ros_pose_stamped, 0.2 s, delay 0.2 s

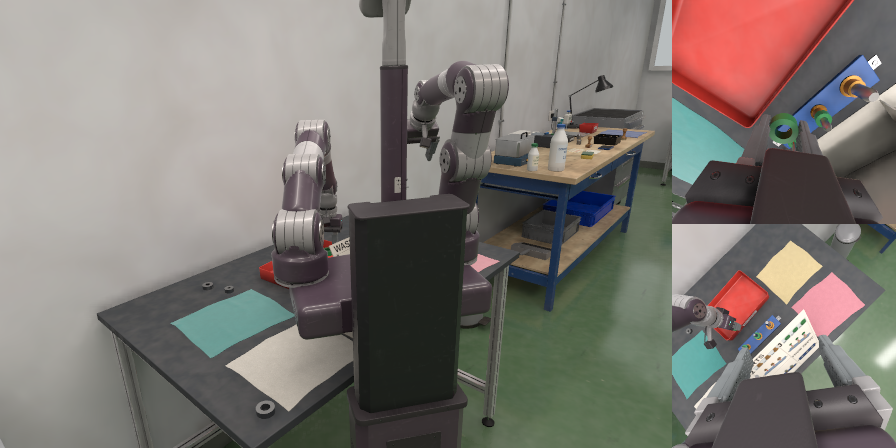R 350 -190 468, 54 0 -84, 0 -100 0, 94. L 498 49 138, 0 1 -100, -38 -93 -1, 38. Base. Camera -941 287 761, 92 -17 -34, -20 -98 -4
right_pose: {position: {x: 0.3502, y: -0.1900, z: 0.4678}, orientation: {x: -0.960, y: 0.001, z: -0.280, w: 0.002}}
right_gripper: {position: 0.0940}
left_pose: {position: {x: 0.4975, y: 0.0492, z: 0.1380}, orientation: {x: -0.981, y: 0.192, z: 0.002, w: 0.007}}
left_gripper: {position: 0.0380}
base: {forward: 0.0000, left: 0.0000, turn_left: 0.000}

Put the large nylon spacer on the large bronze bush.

right_pose: {position: {x: 0.3502, y: -0.1901, z: 0.4677}, orientation: {x: -0.960, y: 0.001, z: -0.280, w: 0.002}}
left_pose: {position: {x: 0.4991, y: -0.0365, z: 0.1336}, orientation: {x: -0.959, y: 0.285, z: -0.001, w: 0.002}}
left_gripper: {position: 0.0331}
